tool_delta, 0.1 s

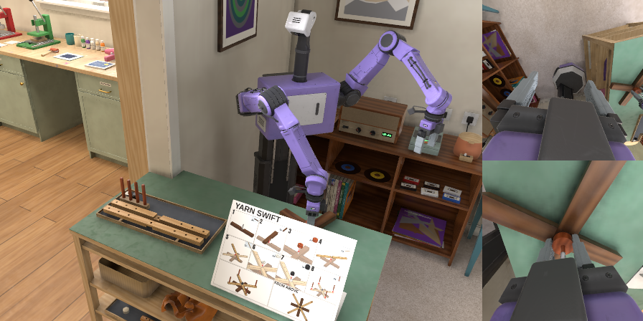R 310 1033 1309, 0 100 0, -20 0 -98, 38. L 780 773 1504, 0 100 0, -78 0 -63, 94. Base. Camera 1075, 2 50 87, 100 -3 0

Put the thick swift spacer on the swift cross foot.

R500500504500500500490 L500500500 B500500500
